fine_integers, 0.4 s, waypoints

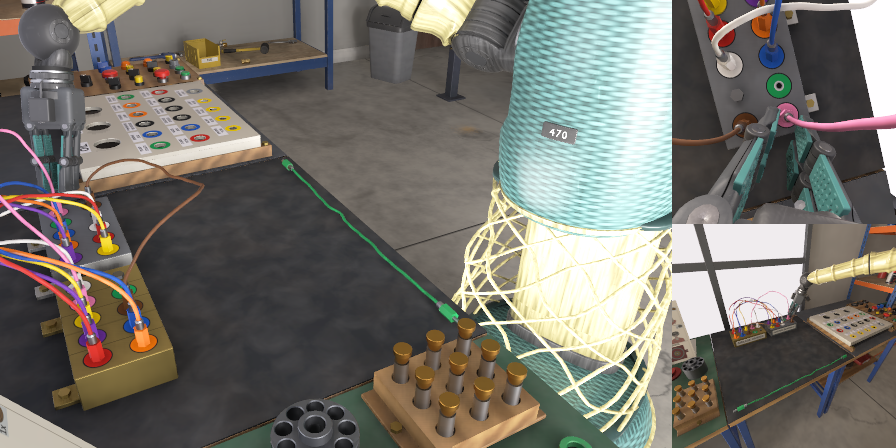R 826 -564 97, 28 23 -93, 64 -77 0, 20. Base. Camera 1173 352 531, -64 -57 -51, -67 75 0
82587,-56442,9734,-27931,-10175,-5212,2001,0,0,0

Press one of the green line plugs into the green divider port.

82367,-56650,10536,-27925,-10188,-5236,3522,7,0,5
